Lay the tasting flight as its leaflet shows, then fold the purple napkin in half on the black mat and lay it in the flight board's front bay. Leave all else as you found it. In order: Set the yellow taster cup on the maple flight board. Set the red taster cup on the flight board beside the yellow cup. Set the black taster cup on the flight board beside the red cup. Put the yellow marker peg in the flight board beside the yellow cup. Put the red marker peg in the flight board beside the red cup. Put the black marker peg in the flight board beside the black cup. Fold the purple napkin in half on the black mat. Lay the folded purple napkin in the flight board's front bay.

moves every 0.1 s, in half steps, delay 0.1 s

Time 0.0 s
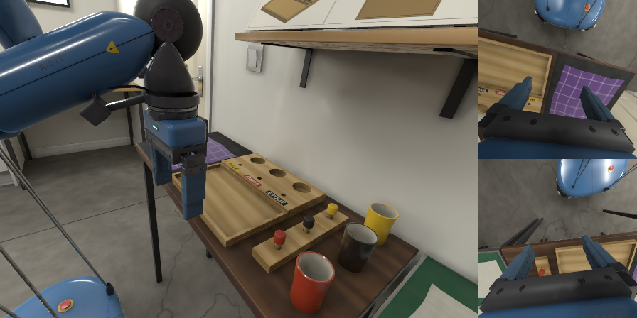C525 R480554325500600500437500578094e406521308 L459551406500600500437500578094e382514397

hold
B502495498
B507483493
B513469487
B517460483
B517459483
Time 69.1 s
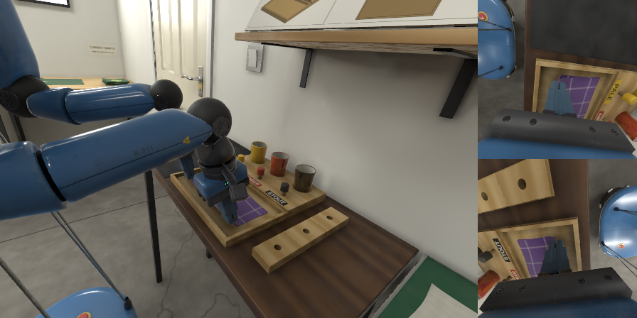C525 R501584349520597514421525443002e427533292 L471585393520597514579476557002e380533383

R498500498
hold
hold
hold
hold
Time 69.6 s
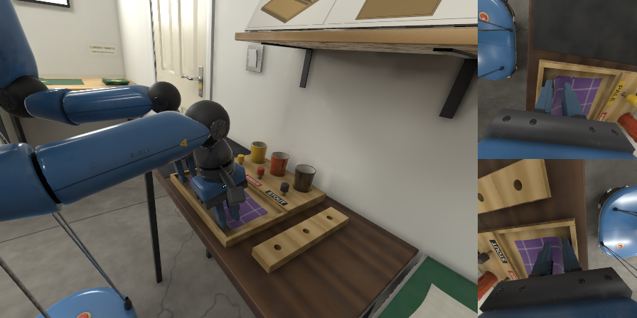C525 R501585349520597514421525443022e426533291 L470585392519597514579476557022e379533383

hold
R496480499 L496480497
R493460497500500500538 L493458497500500500538
R491446494500500498500 L493444495500500498500
R491436494503500496500 L493436495503500496500
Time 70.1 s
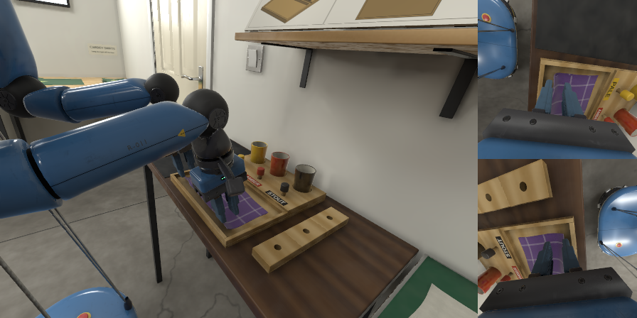C525 R500579348520597514421525443022e426533291 L469579392520597514579476557022e378533383

R493430495503500496500 L493430495503500496500
R493430495503500496500 L493430495503500496500
R494442497 L494442497503498496500
R496460497500500498500 L496460497
R498478500500500498500 L498480498
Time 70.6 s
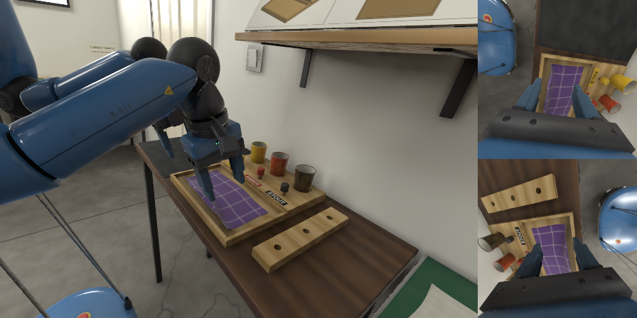C525 R498562347524596517422529444060e426533290 L467562390523596517577471557060e379533383

hold
L500498500
hold
L500500500
hold
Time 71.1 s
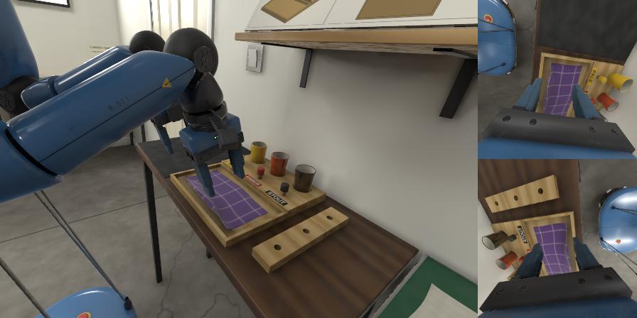C525 R498560347524596517422529444060e426533290 L467560390523596517577472557060e379533383

hold
hold
hold
hold
hold
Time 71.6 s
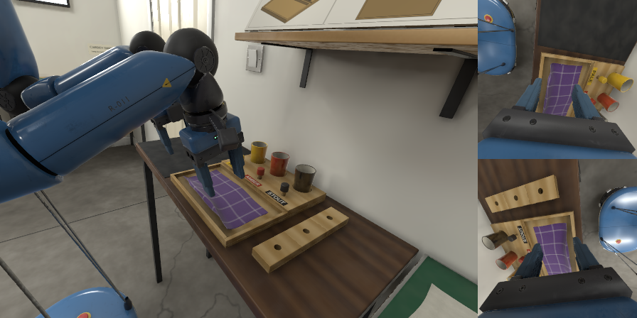C525 R498560347524596517422529444060e426533290 L467560390523596517577472557060e379533383

hold
hold
hold
hold
hold
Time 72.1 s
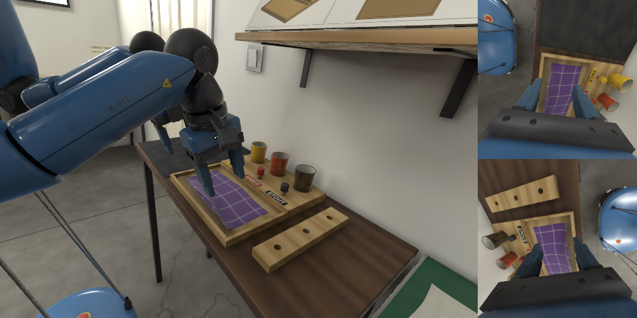C525 R498560347524596517422529444060e426533290 L467560390523596517577472557060e379533383

hold
